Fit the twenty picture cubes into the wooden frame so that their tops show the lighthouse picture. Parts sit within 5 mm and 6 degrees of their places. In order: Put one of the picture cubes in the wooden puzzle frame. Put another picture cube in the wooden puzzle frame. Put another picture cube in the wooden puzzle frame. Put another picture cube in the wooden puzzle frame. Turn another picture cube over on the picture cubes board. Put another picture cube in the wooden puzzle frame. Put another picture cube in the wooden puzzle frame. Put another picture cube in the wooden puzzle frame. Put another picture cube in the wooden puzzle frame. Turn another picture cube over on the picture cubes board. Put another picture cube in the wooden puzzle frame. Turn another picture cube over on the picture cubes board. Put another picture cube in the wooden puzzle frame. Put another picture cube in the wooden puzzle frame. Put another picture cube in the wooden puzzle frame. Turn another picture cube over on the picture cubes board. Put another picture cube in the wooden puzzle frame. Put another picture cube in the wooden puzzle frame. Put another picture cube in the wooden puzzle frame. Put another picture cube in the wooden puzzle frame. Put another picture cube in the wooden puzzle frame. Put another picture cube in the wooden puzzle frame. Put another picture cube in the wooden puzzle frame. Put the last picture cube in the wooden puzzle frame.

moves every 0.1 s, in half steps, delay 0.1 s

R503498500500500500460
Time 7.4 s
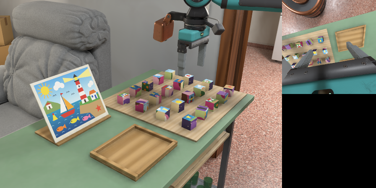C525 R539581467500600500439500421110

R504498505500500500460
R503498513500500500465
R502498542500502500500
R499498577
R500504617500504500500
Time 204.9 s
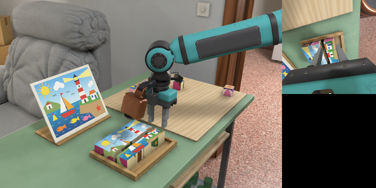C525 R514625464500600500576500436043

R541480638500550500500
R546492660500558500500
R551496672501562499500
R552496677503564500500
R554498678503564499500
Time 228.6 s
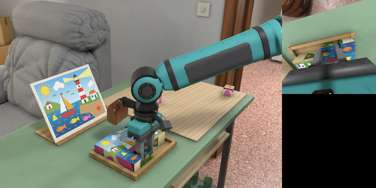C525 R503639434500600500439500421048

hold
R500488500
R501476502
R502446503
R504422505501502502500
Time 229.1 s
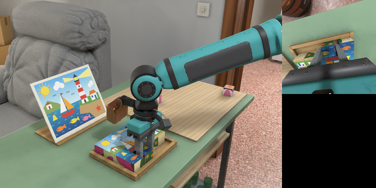C525 R503636434500600500439500420043

R506414521500510500500
R508422544500520500500
R511448585500538500500
R516470622500554500500
R520486651500568500500
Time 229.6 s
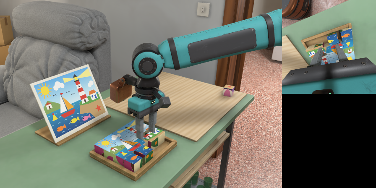C525 R504623445500600500426500432043

R523494668501574499500
R523496675501578498500
R524498678503580499500
R523498678503580499500
R525498679502580501500
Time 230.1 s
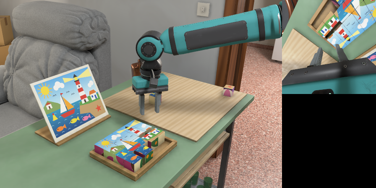C525 R508622479500600499402500479043

R524498679502580500500
R523498679502580500500
R522500676502578498500
R522500671502576498500
R520504653502568500500
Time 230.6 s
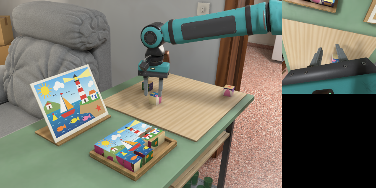C525 R512622514500600499406500534043

R517510632502558499500
R515516597502542499500
R510520566502530499500
R507520536
R504518517
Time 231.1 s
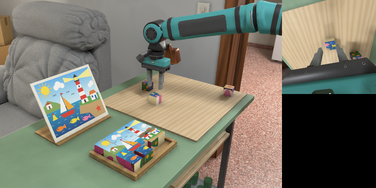C525 R515626534500600499420500560043

R502516506
R501512502
hold
hold
hold
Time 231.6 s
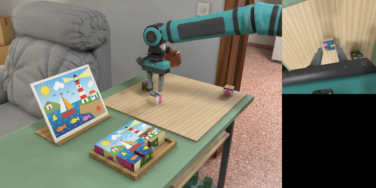C525 R515628535500600500421500561043

hold
R502512499500500500519
R502528499
R502546499
R502554499
R503546500
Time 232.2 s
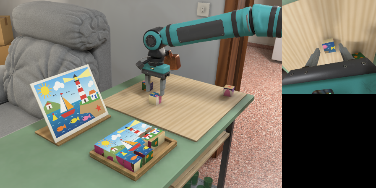C525 R515635535501600500420501561062

R503532500
R503516500
hold
hold
hold
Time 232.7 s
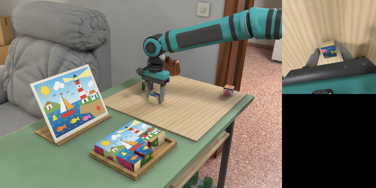C525 R515639535500600500420500561062

R502498499501500502472
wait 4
R502496499500500500494
hold
R502488499
R502476499
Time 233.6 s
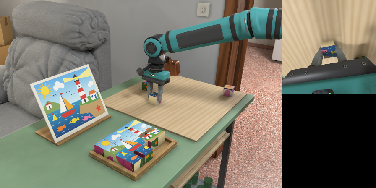C525 R515639535500600500420500561039

R502446496500498500500
R502418489500494500500
R503402460500482500500
R500404427500466500500
R502430386500446500500
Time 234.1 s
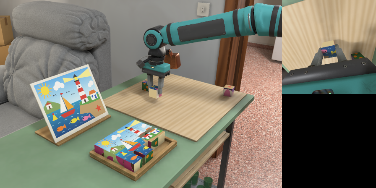C525 R515627532500600500417500556039

R502456354500430500500
R502480335498418501500
R502490326498414501500
R502496323498412501500
R503498320498412500500
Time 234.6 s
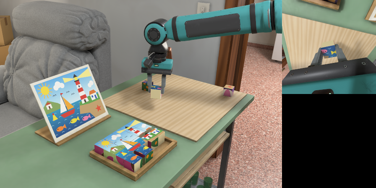C525 R514619502500600501400500509039

R503498320498412500500
R503498321498414500500
R502498324498414500500
R503500329498416499500
R503504345497424501500
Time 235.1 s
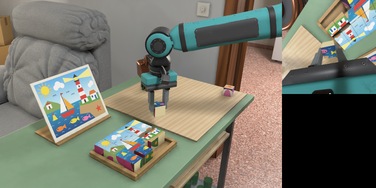C525 R514619466500600501413501450039

R503510368497436501500
R502514403497454500500
R502518435497468500500
R502520463
R502520483498492501500
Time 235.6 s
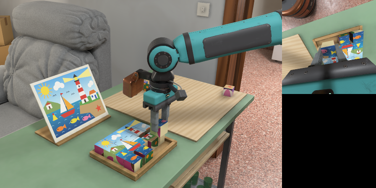C525 R514622444501600500438501422039

R502516493
R502510499
R503506500
hold
hold
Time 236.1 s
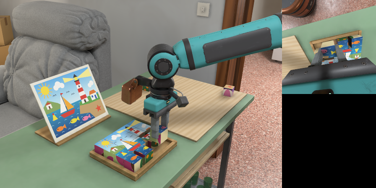C525 R514625443500600500439500420039

hold
hold
R503506500
R503514500
R503532500
R500542500
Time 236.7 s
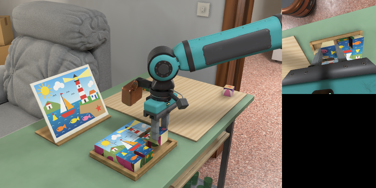C525 R515628443500600500439500420039

R500544500
R500536503
R496522505
R493510508
R488502511
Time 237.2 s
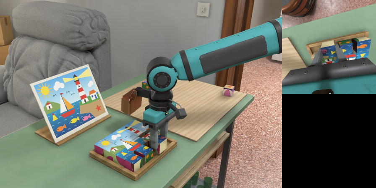C525 R514635443500600500439500420039

R487498513
R488496511
R493496508
R498500504
R501504502
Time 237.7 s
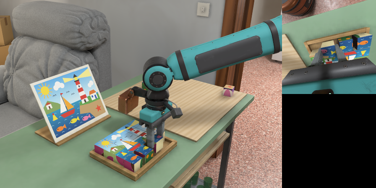C525 R511635445500600500439500420039

R503512500
R502518499
R499518496
R494514492
R493506488
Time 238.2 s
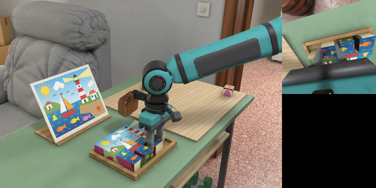C525 R511639445500600500439500420039

R492502486
R493498488
R496498491
hold
hold
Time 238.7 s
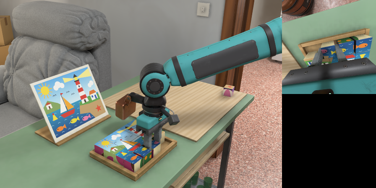C525 R509639442500600500439500420039

hold
hold
R502496499500500500510
R502496499500500500504
R502492499
R502484499
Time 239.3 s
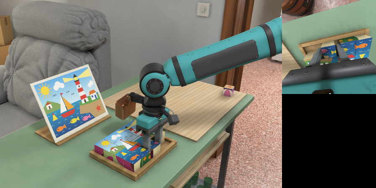C525 R509639442500600500439500420043

R503462500
R502432503
R503416513500504500500
R501416532500510500500
R502436564500522500500
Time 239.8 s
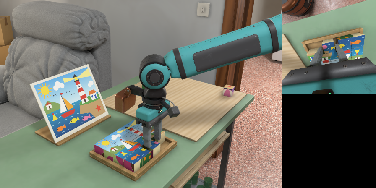C525 R509629443500600500439500421043

R501460604500534500500
R501478638500546500500
R498490660500552500500
R499496670500556500500
R500498675503558500500
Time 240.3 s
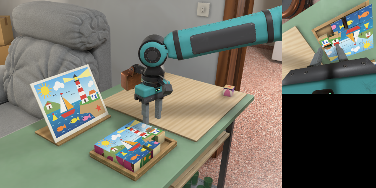C525 R509622466500600499420499440043

R501498678503558499500
R501498678503558499500
R500498679502558501500
R500500677502558501500
R501498679502560501500
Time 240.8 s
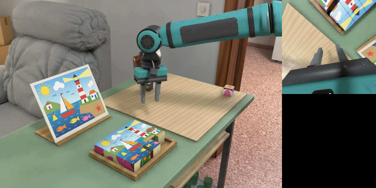C525 R508622501500600499403500477043

R501498680502558498500
R500498679502560498500
R499498678502558500500
R499500676502558500500
R499500674502556500500
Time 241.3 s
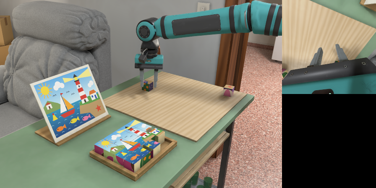C525 R507622537500600499402500517043

R500502662502554500500
R501506642502548499500
R500512611502538499500
R500518580502526499500
R501520549500516500500
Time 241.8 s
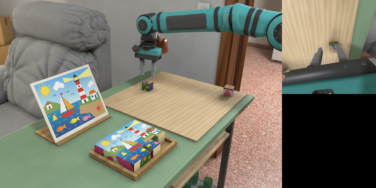C525 R507624566500600500413500549043

R500520523
R501518509
R501514502
R502510499
R502504499
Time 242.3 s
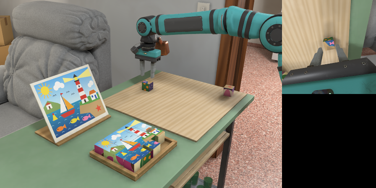C525 R507628570500600499415500553043

hold
hold
R502498499
hold
hold
R501498497
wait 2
R501510497500500500519
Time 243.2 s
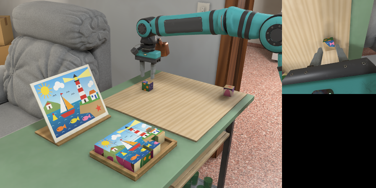C525 R507629570500600499415500553043

R502526499
R502544499
R502554499
R502548499
R502532499
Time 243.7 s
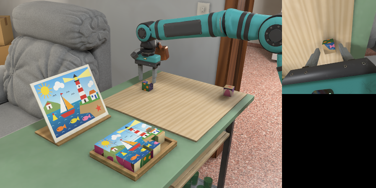C525 R507636570500600499415501553062

R502516499
hold
hold
hold
hold
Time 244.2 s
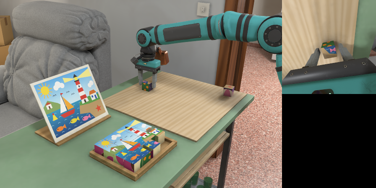C525 R507639570500600499415501553062

R501496497503500501472
hold
hold
R502498499500500500500
hold
R502498499500500500494
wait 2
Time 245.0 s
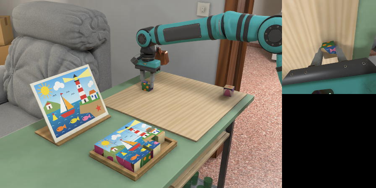C525 R507639570500600500415500553039

R500492500
R500484500
R501462497
R503430493500498500500
R505408473500492500500
R508400445500480500500
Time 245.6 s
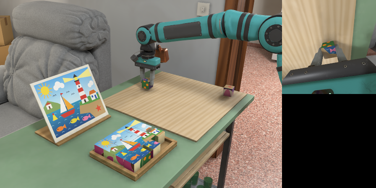C525 R507633570500600500415500553039

R511416407500468500500
R516442368500454500500
R519468344498446501500
R521484329498440501500
R522494325498438501500
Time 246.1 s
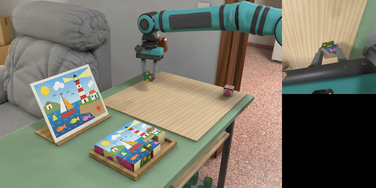C525 R509620548500600501404500528039

R523498321500438500500
R522498322500438500500
R521496322498438500500
R523496322498436500500
R522498321498436500500
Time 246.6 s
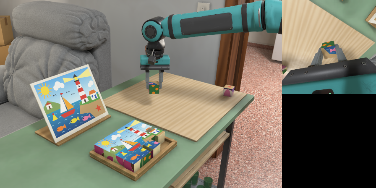C525 R513620513500600501401500485039

R523498321498436500500
R523498321498438499500
R522498324498438499500
R523498328497440501500
R521500339497444501500
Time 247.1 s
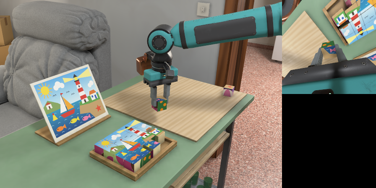C525 R517620477500600501417501444039

R520504358497450500500
R516512387497460500500
R511518421499472501500
R507520451499482501500
R504518476
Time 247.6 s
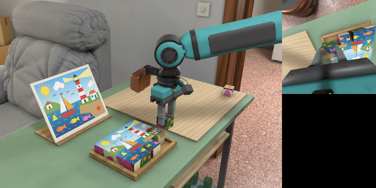C525 R520622453500600500437500422039

R503516490
R502514496
hold
R502504499
R503500500
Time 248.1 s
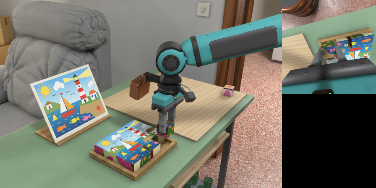C525 R520625450500600500440500420039

hold
hold
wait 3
R502496503
hold
hold
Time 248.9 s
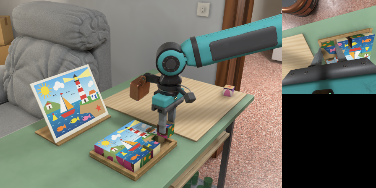C525 R520626451500600500439500420039

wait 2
R503506498
R503516498
R503532498
R503542500
R503542500
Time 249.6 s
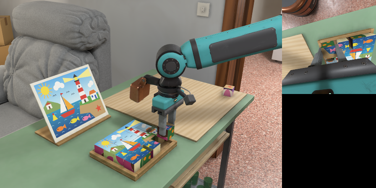C525 R521629450500600500440500420039

R501536502
R496522505
R493510508
R488502511
R487498512
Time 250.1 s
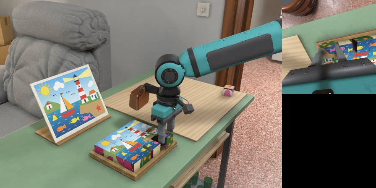C525 R520635451500600500439500420039

R488498511
hold
R498500504
R501504502
R500512500
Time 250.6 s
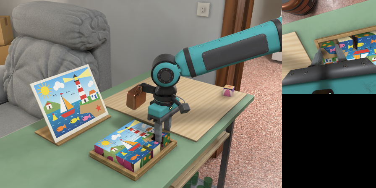C525 R518635453500600500439500420039

R500518500
R499518496
R497512492
R493506488
R492502486
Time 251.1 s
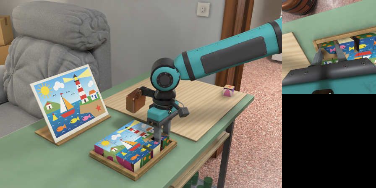C525 R517639452500600500439500420039

R493500488
R496498491
hold
hold
hold
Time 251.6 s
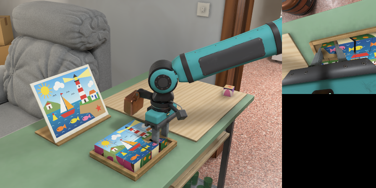C525 R515639450500600500440500420039

hold
R502498499500500500510
R502498499500500500504
R502492499
R502484499
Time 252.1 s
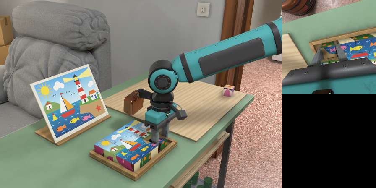C525 R515639450500600500440500420043

R503460500
R504432502
R510416510
R521416524
R540434550500498500500
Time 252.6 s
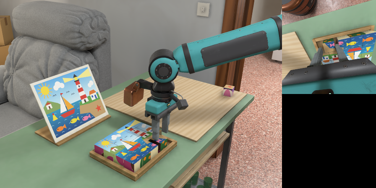C525 R516628451500600500440500420043

R565458579
R584480604500496500500
R597490622500496500500
R604496630500494500500
R607496632
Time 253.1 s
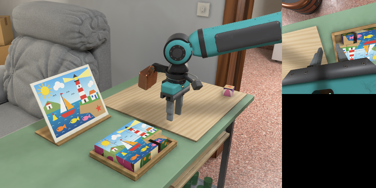C525 R532622471500600499441499419043

R609498634502494499500
R609498636
R608498637502494499500
R609500636
R608500634503494501500
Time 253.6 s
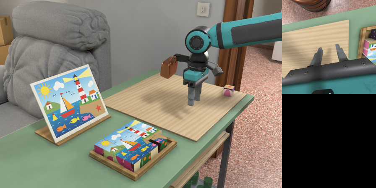C525 R553622498500600499444499417043

R609498634
R608498635503494498500
R607498635
R607498636503494498500
R607498636
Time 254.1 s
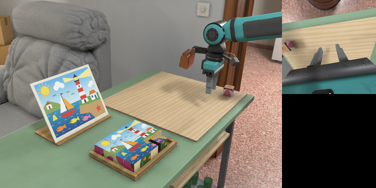C525 R574622525500600499447499415043

R607500634502494499500
R607500632
R600504622502496499500
R588506608502496499500
R570512587
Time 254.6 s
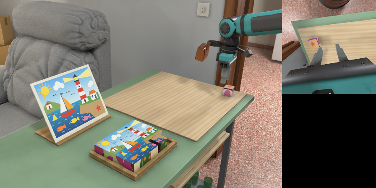C525 R594623550499600499450499414043

R550518561
R531520538
R515520519502498499500
R507518508
R503516501
